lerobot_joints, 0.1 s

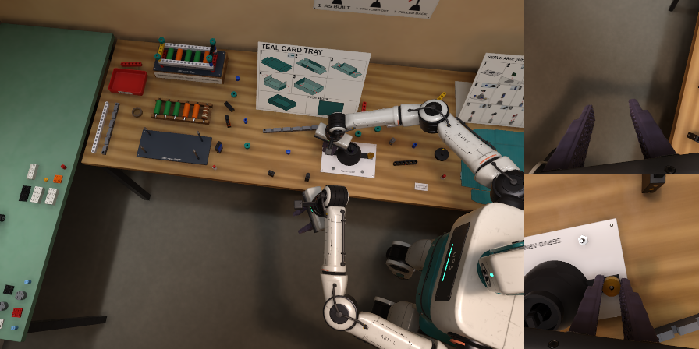R joints 68 42 -89 60 -98 69 115, 545 -360 27, 0 -1 -100, 100 -9 0, 23. L joints 79 -1 -78 72 56 -103 -75, 543 -4 225, 27 21 -94, 62 -78 0, 50. Torso joints 384. Base. Camera 512 253 1524, 15 -27 -95, -92 -38 -4
{"right_j1.pos": 67.5, "right_j2.pos": 42.0, "right_j3.pos": -89.5, "right_j4.pos": 60.4, "right_j5.pos": -98.0, "right_j6.pos": 69.4, "right_j7.pos": 114.9, "right_grip.pos": 18, "left_j1.pos": 78.9, "left_j2.pos": -0.9, "left_j3.pos": -77.9, "left_j4.pos": 71.5, "left_j5.pos": 56.1, "left_j6.pos": -103.4, "left_j7.pos": -75.0, "left_grip.pos": 39, "t1.pos": 383.7, "forward.pos": 0.0, "left.pos": 0.0, "turn_left.pos": 0.0}

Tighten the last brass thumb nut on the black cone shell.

{"right_j1.pos": 67.0, "right_j2.pos": 41.9, "right_j3.pos": -88.4, "right_j4.pos": 60.1, "right_j5.pos": -98.5, "right_j6.pos": 69.9, "right_j7.pos": 136.1, "right_grip.pos": 26, "left_j1.pos": 78.8, "left_j2.pos": -0.9, "left_j3.pos": -77.9, "left_j4.pos": 71.5, "left_j5.pos": 56.1, "left_j6.pos": -103.4, "left_j7.pos": -75.0, "left_grip.pos": 39, "t1.pos": 383.7, "forward.pos": 0.1, "left.pos": 0.0, "turn_left.pos": 0.0}
